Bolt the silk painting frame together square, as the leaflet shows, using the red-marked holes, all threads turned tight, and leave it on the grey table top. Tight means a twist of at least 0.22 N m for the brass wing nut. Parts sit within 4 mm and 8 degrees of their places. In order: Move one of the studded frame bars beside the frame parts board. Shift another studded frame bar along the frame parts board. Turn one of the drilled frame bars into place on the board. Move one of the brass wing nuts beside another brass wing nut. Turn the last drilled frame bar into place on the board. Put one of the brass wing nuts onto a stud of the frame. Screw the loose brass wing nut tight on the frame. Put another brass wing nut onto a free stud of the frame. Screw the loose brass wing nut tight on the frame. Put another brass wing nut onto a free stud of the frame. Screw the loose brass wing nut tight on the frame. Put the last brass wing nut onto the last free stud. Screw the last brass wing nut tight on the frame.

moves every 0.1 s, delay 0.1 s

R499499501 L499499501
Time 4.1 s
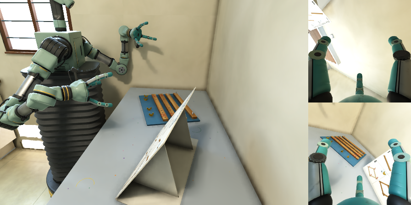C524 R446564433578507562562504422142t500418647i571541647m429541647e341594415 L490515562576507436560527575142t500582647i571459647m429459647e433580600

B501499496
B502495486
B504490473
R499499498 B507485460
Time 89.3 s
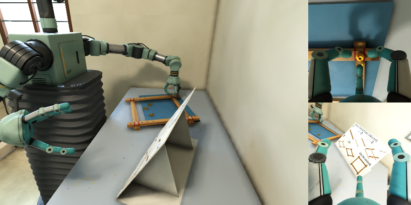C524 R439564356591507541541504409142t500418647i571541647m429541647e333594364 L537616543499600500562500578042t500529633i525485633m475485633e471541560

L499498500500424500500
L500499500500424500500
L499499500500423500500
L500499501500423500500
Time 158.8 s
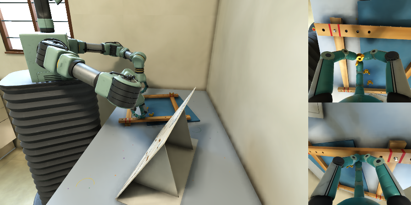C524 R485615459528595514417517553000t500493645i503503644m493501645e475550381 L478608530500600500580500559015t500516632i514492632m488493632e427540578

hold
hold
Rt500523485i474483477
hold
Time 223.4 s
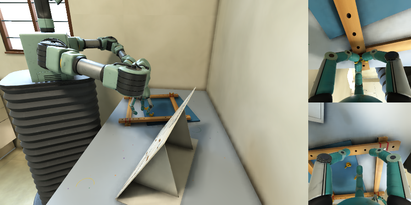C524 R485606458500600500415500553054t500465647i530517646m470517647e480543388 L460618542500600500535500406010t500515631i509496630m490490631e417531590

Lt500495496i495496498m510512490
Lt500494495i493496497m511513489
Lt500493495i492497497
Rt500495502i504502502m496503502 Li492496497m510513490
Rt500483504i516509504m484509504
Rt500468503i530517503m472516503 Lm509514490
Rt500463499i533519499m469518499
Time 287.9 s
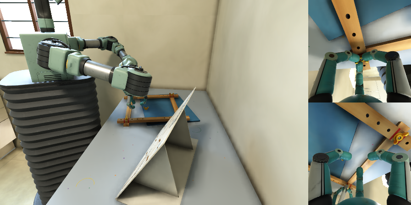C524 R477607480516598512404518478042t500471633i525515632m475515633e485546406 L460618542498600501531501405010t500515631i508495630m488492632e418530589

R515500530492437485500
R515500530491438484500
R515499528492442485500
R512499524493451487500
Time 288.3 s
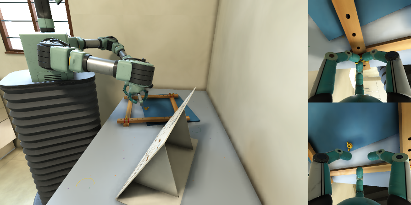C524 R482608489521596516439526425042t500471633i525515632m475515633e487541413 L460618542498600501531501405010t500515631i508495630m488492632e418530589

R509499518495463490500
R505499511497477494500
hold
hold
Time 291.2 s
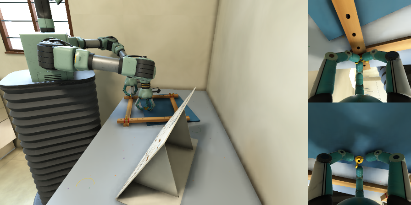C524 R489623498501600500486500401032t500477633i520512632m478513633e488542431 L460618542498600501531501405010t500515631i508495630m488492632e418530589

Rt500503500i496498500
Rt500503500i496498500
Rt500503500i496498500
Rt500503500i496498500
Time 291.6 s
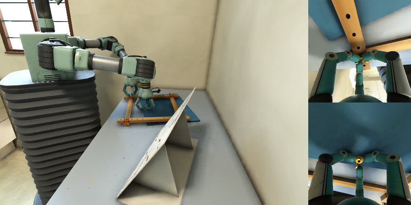C524 R489623498501600500486500401027t500480633i516509632m477513633e488542431 L460618542498600501531501405010t500515631i508495630m488492632e418530589

Rt500503500i496498500
Rt500504500i496498500
Rt500504500i496497500
Rt500500498i498498498m503498498
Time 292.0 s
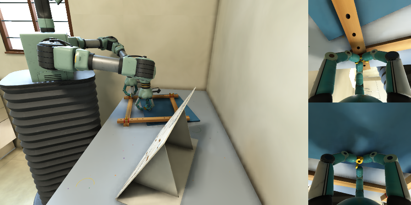C524 R489623498501600500486500401022t500483633i512508633m477513633e488542432 L460618542498600501531501405010t500515631i508495630m488492632e418530589

Rt500502496i495496495m507496496
Rt500504495i493494493m508495495
R499491500t500504498i494497496m507496497
R499476500t500501501i499500501m501499501
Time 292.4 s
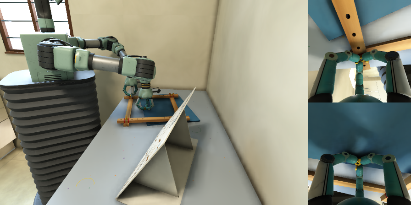C524 R489623498501600500486500401012t500486630i507504629m484509629e488542431 L460618542498600501531501405010t500515631i508495630m488492632e418530589

R502463498500497500500
R507457493500492500500t500501500i500499500m500499500
R518463484500480500500t500501500i500499500m500500499e503466487
R533476473500464500500t500502500i498499500m502499500e502471479
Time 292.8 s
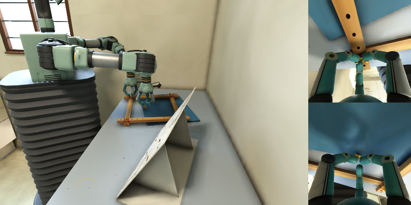C524 R491613497501600500492500400011t500487631i507504630m484509630e489536430 L460618542498600501531501405010t500515631i508495630m488492632e418530589

R546489464500451500500t500503502i499500503m502499503e501478475 Le502501499
R545496465500452500500i498499503
R530498476500468500500t500503501i498499502m502499502
R513498489500484500500t500504500i497498500m504498500
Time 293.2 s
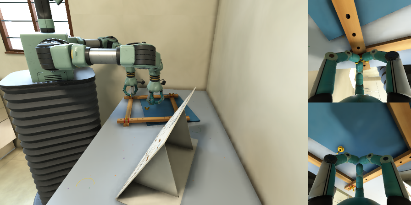C524 R505609486500600500543500410006t500490633i506503633m486508633e489527421 L460618542498600501531501405010t500515631i508495630m488492632e418530589

Rt500505500m505497500
R499499500t500505500
Rm504497500
Rt500499499i503500499m502499500 L499499500500500500500
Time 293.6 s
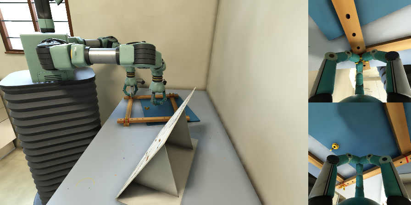C524 R506609485501600500547500412001t500493634i505504634m490506633e489526420 L460618542498600501531501405010t500515631i508495630m488492632e418530589

R493496503502503498500t500489500i510504499m495503500
R484492508506508496500t500486498i517508499m487508499
R471493515510516491500t500480501i518510500m484509500e500509488
R459497521515524487500m488507500e499517490 Le502501499
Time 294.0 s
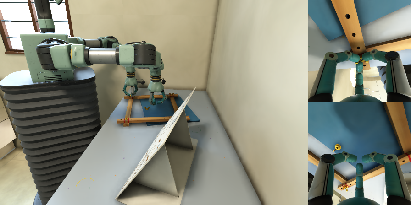C524 R504608487503600504543502410021t500482633i516509633m484509633e489526419 L460618542498600501530501405010t500515631i508495630m488492632e418530589

R455500524517526485500
R458501523516524486500t500497500
R470499517513517490500t500500499
R482499510
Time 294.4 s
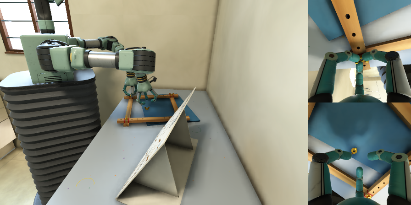C524 R491608495522596517518513403043t500470634i525515633m475514633e489531417 L460618542498600501530501405010t500515631i508495630m488492632e419530589

Rt500501499
hold
hold
hold
hold
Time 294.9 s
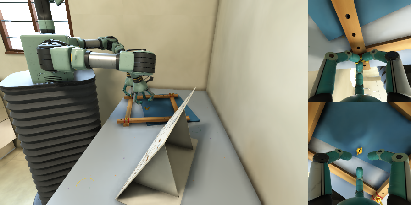C524 R488608496526594520513517402042t500471633i525515633m475514633e489533419 L460618542498600501530501405010t500515631i508495630m488492632e419530589

R504509502492502510500
R508519505486504518500
R509525508483505523500
R507525508486504520500
R503524505491503514500
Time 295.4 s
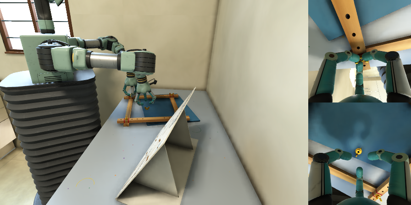C524 R490613497512599508508507401042t500471633i526515633m475514633e489534425 L460618542498600501530501405010t500515631i508495630m488492632e419530589

R501522502
R499519500
R499515499
hold
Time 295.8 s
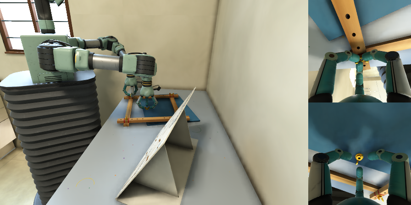C524 R491621498499600500505500400042t500471633i526515633m475514633e488539432 L460618542498600501530501405010t500515631i508495630m488492632e419530589

R499504500
hold
hold
Ri500499500
hold
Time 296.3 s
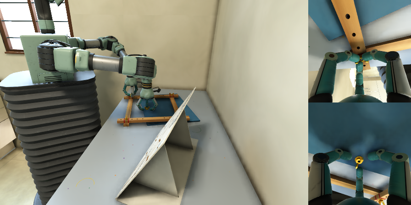C524 R491623498500600500505500400042t500471633i525515632m475514633e488541432 L460618542498600501530501405010t500515631i508495630m488492632e419530589

hold
Rt500505500i496497500m504498500
hold
Rt500505500i496498500m504498500
R499499499t500503500i496498500m504498500
Rt500503500i496498500m504498500
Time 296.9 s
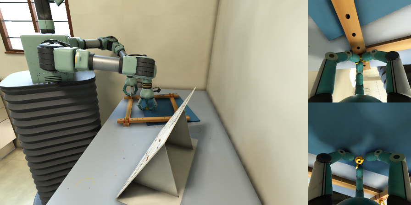C524 R491623498500600500505500400032t500477633i521512632m479512633e488541432 L460618542498600501530501405010t500515631i508495630m488492632e419530589

Ri496498500m504497500
Rt500503500i496498500m504497500 Li491496496m511514487
Rt500503500i496498500m504497500
Rt500504500i496498500m504498500
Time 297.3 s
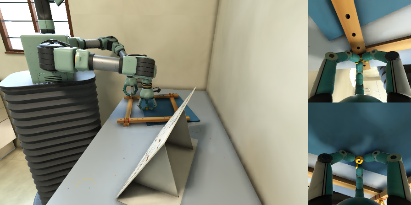C524 R491623498500600500505500400023t500480633i516509632m484509633e488541432 L460618542498600501530501405010t500515631i508495630m488492632e419530589

Rt500504500i496498500m504498500
Rt500504500i496498500m504498500
Rt500504500i496498500m504498500
Rt500499500i496497500m504497500
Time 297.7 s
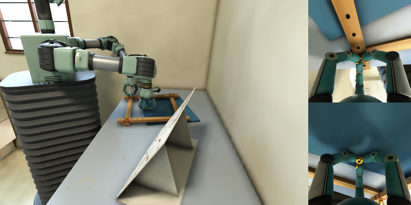C524 R491623498500600500505500400015t500484633i513508633m487508633e488541432 L460618542498600501530501405010t500515631i508495630m488492632e419530589

Rt500501499i498499499m502499499
Rt500504497i495497496m505497496
Rt500507495i492496493m508496493
R499492500t500508495i491495493m509495493
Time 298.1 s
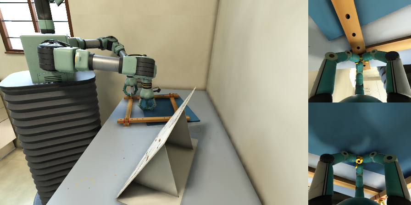C524 R491623498500600500505500400015t500483633i512507633m487507633e488541432 L460618542498600501530501405010t500515631i508495630m488492632e419530589

R499478500
R502464498500497500500
R506457494500493500500
R518462484500481500500
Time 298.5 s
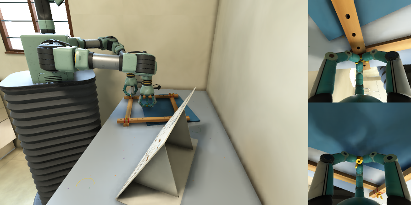C524 R491616498500600500507500400015t500483633i512507633m487507633e489537431 L460618542498600501530501405010t500515631i508495630m488492632e419530589

R535475471500465500500
R549488460500452500500
R556496454500445500500
R558499453500443500500
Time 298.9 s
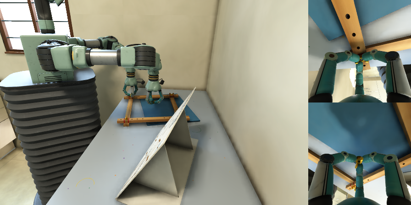C524 R503609489500600500544500410015t500483633i512507633m487507633e489529424 L460618542498600501530501405010t500515631i508495630m488492632e419530589

R557500454500442499500
R556500455500443499500
R554500456500445499500
R552499458500447499500
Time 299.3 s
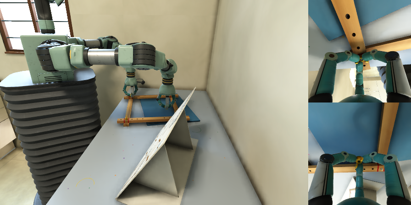C524 R524609472500600500593500462015t500483633i512507633m487507633e489527416 L460618542498600501530501405010t500515631i508495630m488492632e419530589

R545499462500453499500
R537499469500461499500
R524499479499474500500
R512499490499486500500
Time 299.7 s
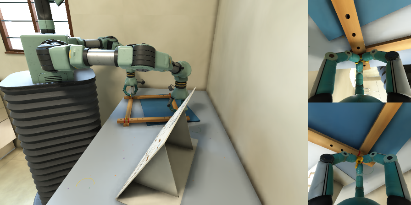C524 R538610461500600500600500508015t500483633i512507633m487507633e488528415 L460618542498600501530501405010t500515631i508495630m488492632e418530589

R503499497
R499499500500498499500
hold
hold
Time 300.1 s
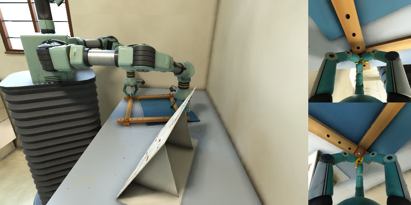C524 R539610460500600500599500513015t500483633i512507633m487507633e489528416 L460618542498600501530501405010t500515631i508495630m488492632e419530589

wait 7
R498498499
hold
hold
R498498500
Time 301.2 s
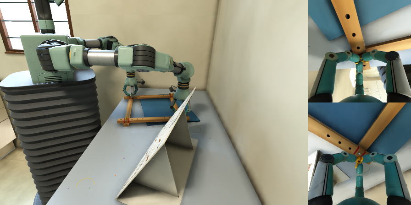C524 R539610460501600500599500513015t500483633i512507633m487507633e489528415 L460618542498600501530501405010t500515631i508495630m488492632e419530589

hold
Lt500493496
hold
R499501500500500502500
R499506500499500505500
R499510500499500506500
R498511500499500505500
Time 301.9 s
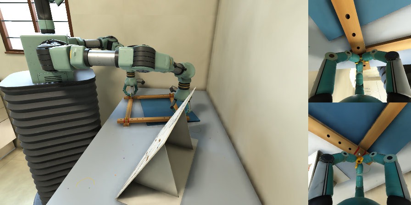C524 R539611460497600499599503513015t500483633i512507633m487507633e489529416 L460618542498600501530501405010t500515631i508495630m488492632e419530589

R498509500500500503500
R498508499
R498505499i492494493m509494493
R498503500
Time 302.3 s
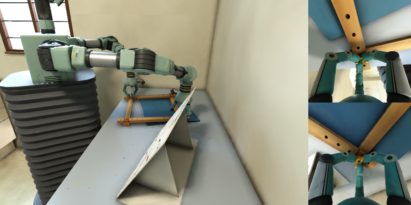C524 R539615460493600499599507513015t500483633i512507633m487507633e489532420 L460618542498600501530501405010t500515631i508495630m488492632e419530589

hold
hold
hold
hold
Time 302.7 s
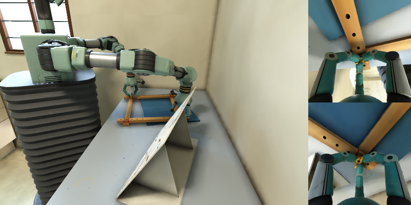C524 R539615460494600499599506513015t500483633i513507632m488507632e489533420 L460618542498600501530501405010t500515631i508495630m488492632e419530589

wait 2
R498499499500523500500
R498499498500546499500
R498499498500564499500
R498499498500570499500
R498499498499572500500
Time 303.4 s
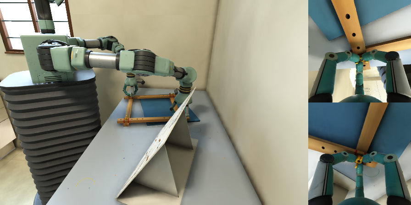C524 R539615460494600502596506474015t500483633i513507632m488507632e489533418 L460618542498600501530501405010t500515631i508495630m488492632e419530589

R498499498499573500500
R498499499499573499500e499500495
R498499499499573499500
R498499499499573499500
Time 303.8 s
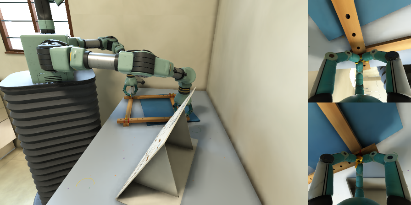C524 R539615459497600504546505412015t500483633i513507632m488507632e488533414 L460618542498600501530501405010t500515631i508495630m488492632e419530589

R497499499499573500500
R497499499499573500500
R497499499499573500500
R498499500499573500500
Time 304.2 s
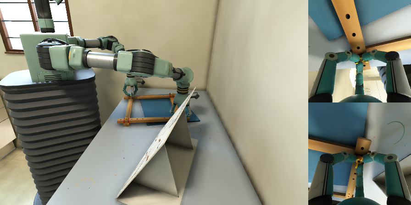C524 R539615460501600504466504406015t500483633i513507632m488507633e488533412 L460618542498600501530501405010t500515631i508495630m488492632e419529589

R498499500499573501500
R498499500500573501500
R498499500500573501500
R498499500500573501500
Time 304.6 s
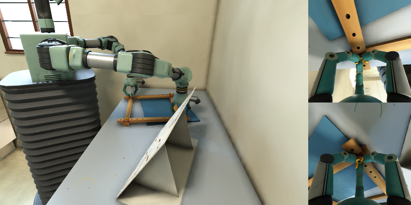C524 R538616460503600501408503461015t500483632i513507632m488507633e488534412 L460618542498600501530501405010t500515631i508495630m488492632e419529589

R498499500500573501500
R498499500500573501500
R499499500500573501500
R499499500500573501500i491495494m507493494
